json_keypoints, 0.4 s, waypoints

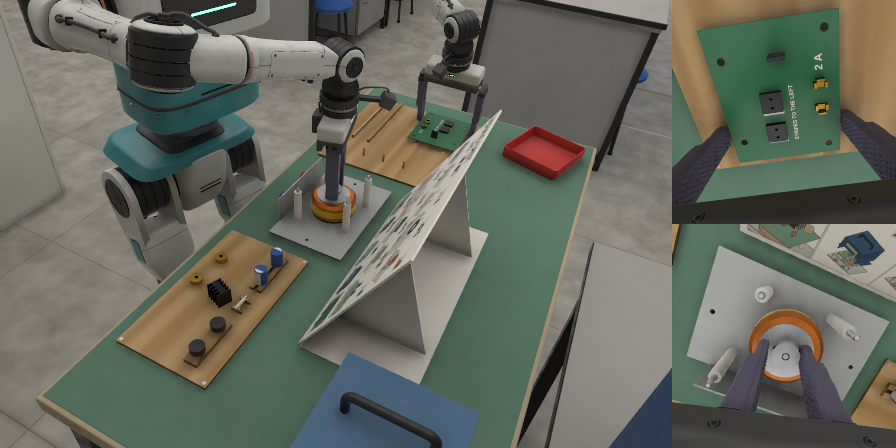R 420 52 60, 1 0 -100, 50 -87 1, 35. L 388 503 17, -5 16 -99, -96 -27 0, 128. Base. Camera 973 -582 686, -49 58 -65, 73 68 5
{"right": {"points": [419.2, 52.3, 180.0, 406.5, 76.0, 59.8, 434.2, 28.2, 60.1]}, "left": {"points": [393.4, 483.5, 135.7, 316.6, 483.2, 17.5, 459.1, 523.2, 17.5]}, "base": [0.0, 0.0, 0.000]}

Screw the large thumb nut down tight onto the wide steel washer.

{"right": {"points": [429.4, 48.0, 180.7, 416.2, 72.4, 60.8, 443.5, 25.1, 60.6]}, "left": {"points": [392.8, 483.2, 136.0, 316.0, 482.9, 17.8, 458.5, 522.9, 17.8]}, "base": [-0.2, 0.0, 0.000]}
